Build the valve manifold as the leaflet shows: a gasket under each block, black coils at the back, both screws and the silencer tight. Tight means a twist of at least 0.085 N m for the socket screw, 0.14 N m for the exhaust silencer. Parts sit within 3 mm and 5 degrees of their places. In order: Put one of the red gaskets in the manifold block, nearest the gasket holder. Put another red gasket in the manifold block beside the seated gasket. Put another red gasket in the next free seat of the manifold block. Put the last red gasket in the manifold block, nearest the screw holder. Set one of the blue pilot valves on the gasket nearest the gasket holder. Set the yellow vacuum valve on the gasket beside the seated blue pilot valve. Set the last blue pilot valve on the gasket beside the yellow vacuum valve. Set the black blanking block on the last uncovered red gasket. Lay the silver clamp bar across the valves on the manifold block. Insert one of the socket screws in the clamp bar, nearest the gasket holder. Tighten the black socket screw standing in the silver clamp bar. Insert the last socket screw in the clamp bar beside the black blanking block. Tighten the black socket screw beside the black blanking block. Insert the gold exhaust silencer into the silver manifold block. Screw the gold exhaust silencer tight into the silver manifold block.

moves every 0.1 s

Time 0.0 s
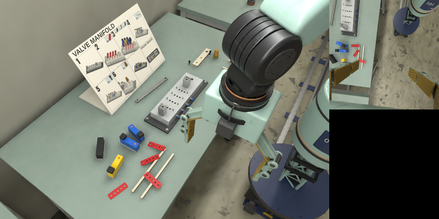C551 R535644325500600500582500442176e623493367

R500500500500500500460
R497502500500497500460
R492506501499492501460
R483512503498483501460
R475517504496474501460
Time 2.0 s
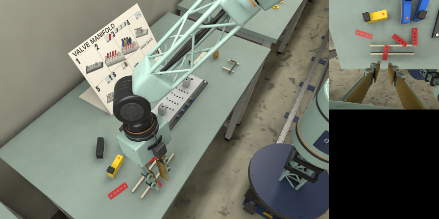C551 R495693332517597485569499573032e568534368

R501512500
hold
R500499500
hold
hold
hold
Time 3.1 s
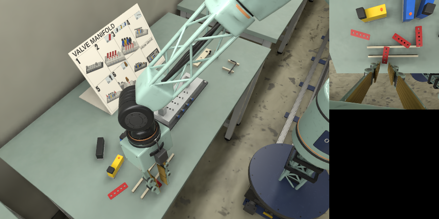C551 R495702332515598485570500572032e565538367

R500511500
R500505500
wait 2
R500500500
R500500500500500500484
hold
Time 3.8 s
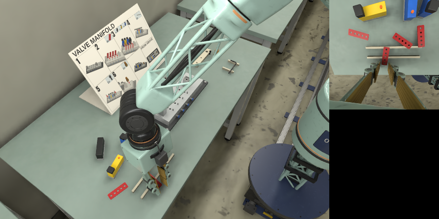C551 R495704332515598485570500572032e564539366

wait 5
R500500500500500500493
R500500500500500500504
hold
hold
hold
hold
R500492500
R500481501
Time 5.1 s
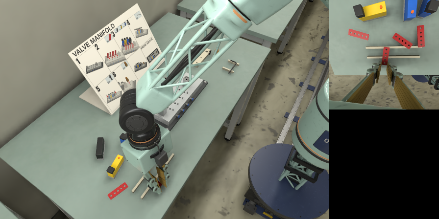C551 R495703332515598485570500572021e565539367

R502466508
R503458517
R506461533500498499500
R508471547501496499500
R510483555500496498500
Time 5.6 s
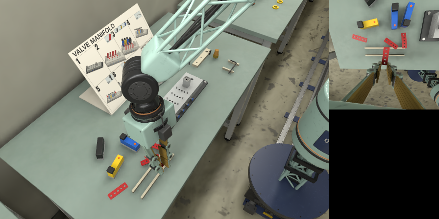C551 R498685344514598485568501573021e574526375

R510488559501496498500
R511492560501496498500
R511492559502496499500
R511492560502497499500
R511492560502497499500
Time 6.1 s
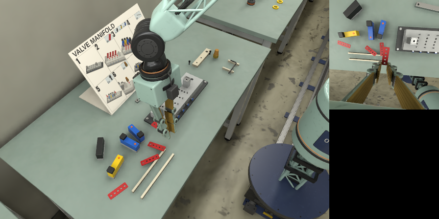C551 R504680374515598485563502577021e579519392

R511493560502496499500
R511494559502496499500
R511503557502496498500
R510514553502496498500
R506529537
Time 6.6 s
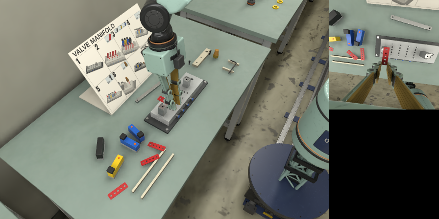C551 R510679404517598486558501581021e582516408

R504536520
R501532507502499500500
R500522502
R500510501
hold
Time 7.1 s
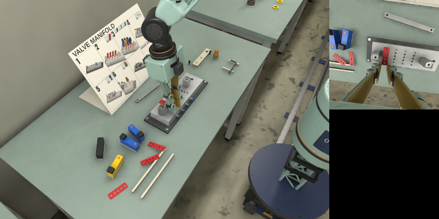C551 R511692409518598488557500582021e575523411

hold
hold
hold
hold
R501501500500501500500
R501503500500502500500
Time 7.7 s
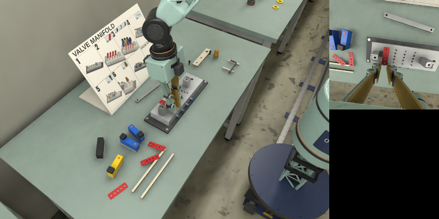C551 R511693409518598488558500581021e575523411

R500505500
R500506500
R500506500
R500505500
R500505500
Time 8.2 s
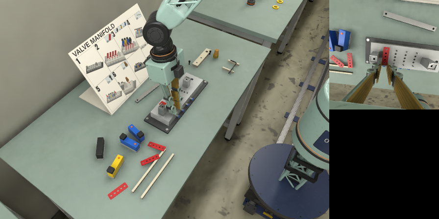C551 R511695409517598488559500581021e574524411

hold
hold
hold
R500500500500500500510
R500500500500500500507
hold
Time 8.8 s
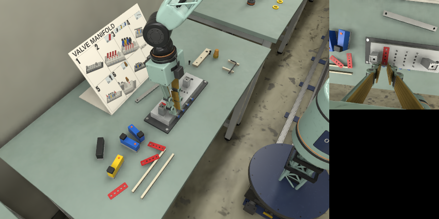C551 R511696409517598488559500581029e573524411

hold
R500498500
R500491500
R499481498
R495468492
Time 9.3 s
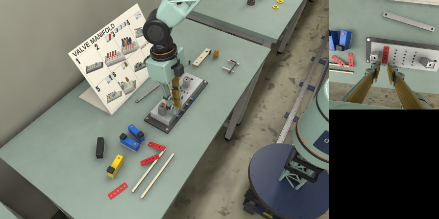C551 R511692409517598488559500581029e575522411

R489463483500499500504
R481473468500497501500
R475489457500495501500
R471503451500494501500
R471510451499494501500
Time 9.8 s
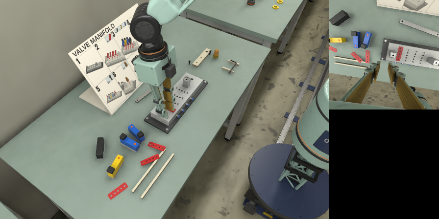C551 R501682393516598489554500584033e576521401

R471516452499494502500
R475522457499495502500
R483529470
R490532483498499502500
R496527493
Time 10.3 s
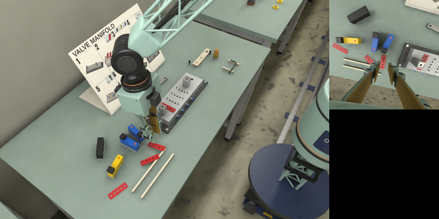C551 R490693375517598491547500588033e565533390

R499518497
R500508500
hold
hold
hold
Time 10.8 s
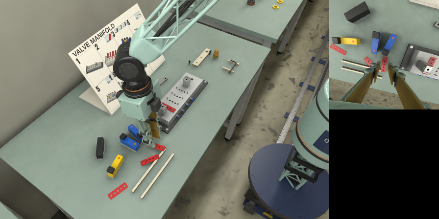C551 R489698374515598489547502588033e564535390

hold
R500506500500501500500
R500512500500502500500
R500518500
R500518500
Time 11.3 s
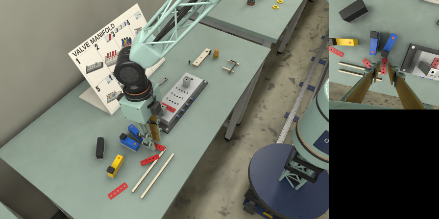C551 R489702374515598489549502587033e562537390

R500516500
R500511500
R500505500
hold
hold
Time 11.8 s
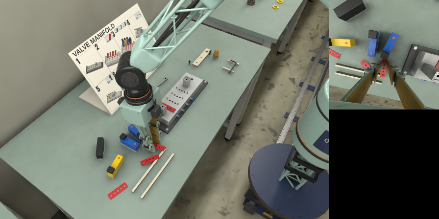C551 R489706374515598490549502587033e560540390

R500504500500500500483
hold
hold
hold
hold
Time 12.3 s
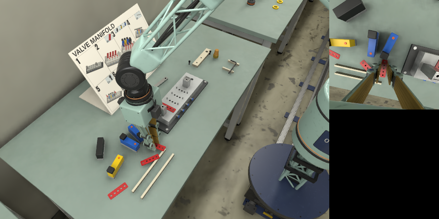C551 R489706375515598490549501587021e560540390

hold
R500503499499500500493
R500503499499500500504
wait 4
R500494499
R501483499
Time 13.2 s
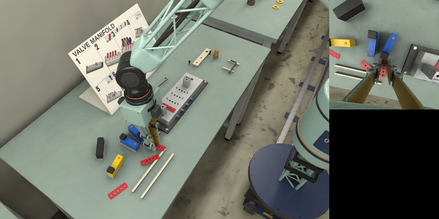C551 R489706375515598490549502587021e560539390

R502465504
R504452512
R508450525501501501500
R513457537502502502500
R517470549504503503500
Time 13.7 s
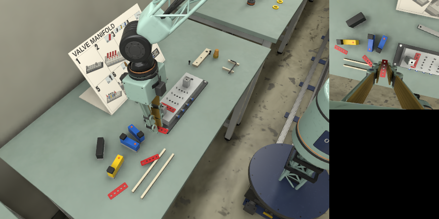C551 R493685383511599490551503586021e573524395

R519481555505504504500
R520488558505504504500
R520491559506503504500
R519500557506503504500
R518511553506503503500
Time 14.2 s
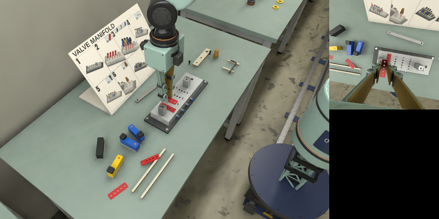C551 R502678409503600495555503583021e587512409

R512526538505502502500
R507535522
R503533508
R501523502
R500510500
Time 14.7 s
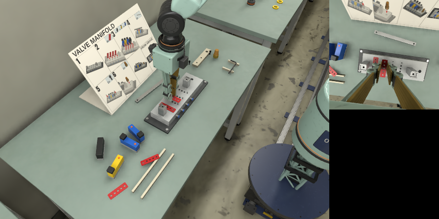C551 R507692423501600500557500582021e582517414

hold
hold
hold
R500501500
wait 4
R500502500
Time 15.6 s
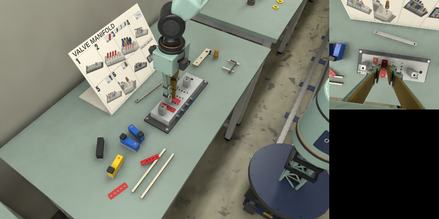C551 R507693423500600500557500582021e581517414

R500503500500501500500
R500505500
R500505500
R500506500
R500506500
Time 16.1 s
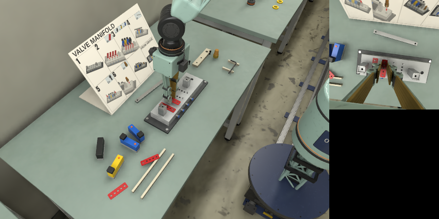C551 R507695423500600500558500582021e580518414

R500506500
R500504500
hold
hold
R500500500500500500510
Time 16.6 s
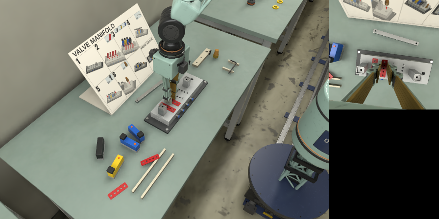C551 R507697423500600500558500582021e579519414

R500500500500500500507
hold
hold
hold
R500493500
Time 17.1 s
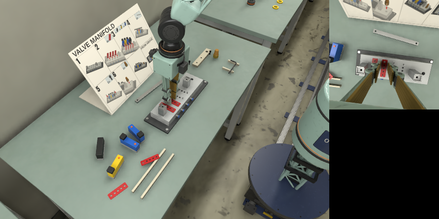C551 R507697423500600500558500582029e579519414

R500482499
R498465494
R494453487500500500540
R486456472500502500540
R478470456500504499540
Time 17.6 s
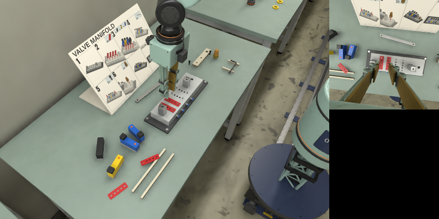C551 R503678416499600500559501580044e588511410

R472490445500505499540
R471503442500505499531
R471510441499505500500
R471512440499505500500
R471511440499505501500
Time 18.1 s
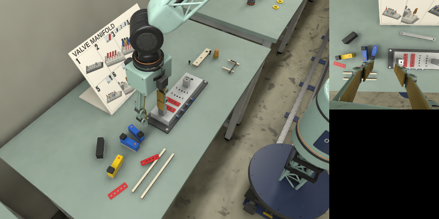C551 R489679389501600501566498575082e579519393

R471511440499505501500
R471511441498505502500
R471512441498505502500
R471512441498505502500
R471512440499505501500
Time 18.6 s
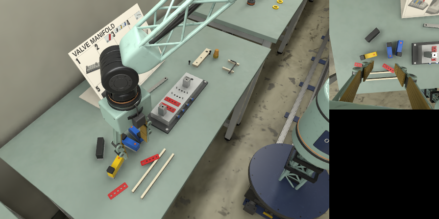C551 R472685357501600501574498568082e568532377

R471512440499505501500
R472512441498505502500
R475518450498504502500
R480525460498503502500
R488528476
